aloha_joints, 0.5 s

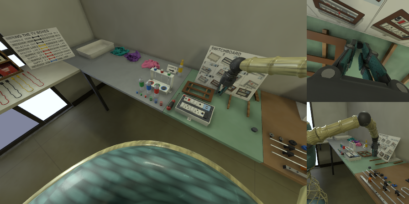R joints 116 38 43 89 -66 -62 -129, 830 -292 31, 0 0 -100, -25 -97 0, 16. Torso joints 579. Base. Camera 123 23 602, 60 20 -77, 31 -95 0
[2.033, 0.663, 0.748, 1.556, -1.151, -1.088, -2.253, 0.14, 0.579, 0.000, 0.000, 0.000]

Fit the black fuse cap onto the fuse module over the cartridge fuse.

[2.139, 0.599, 0.713, 1.705, -1.110, -1.056, -1.679, 0.00, 0.579, 0.000, 0.000, 0.000]
